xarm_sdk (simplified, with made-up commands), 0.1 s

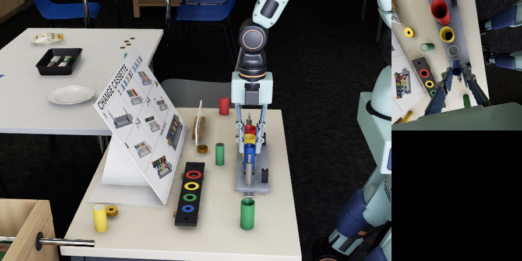R 374 -14 909, 0 0 -100, -100 1 0, 26. Base. Camera 408 1173 1548, 8 -89 -45, -100 -8 -2
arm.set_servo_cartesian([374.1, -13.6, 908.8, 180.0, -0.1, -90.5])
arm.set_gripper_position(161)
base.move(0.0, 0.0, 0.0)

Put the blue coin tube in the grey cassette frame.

arm.set_servo_cartesian([374.4, -14.0, 905.8, 180.2, 0.0, -90.5])
arm.set_gripper_position(126)
base.move(-0.1, 0.0, 0.0)
